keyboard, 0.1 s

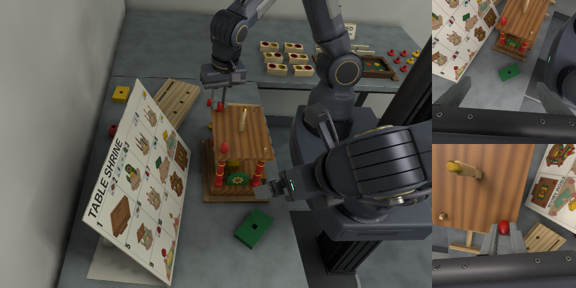R 66 587 723, 0 100 0, -95 0 -33, 19. L 177 462 359, -20 85 48, 93 0 37, 110. Base. Camera 1587, 7 72 69, 100 -10 0

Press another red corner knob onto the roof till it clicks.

R> z15
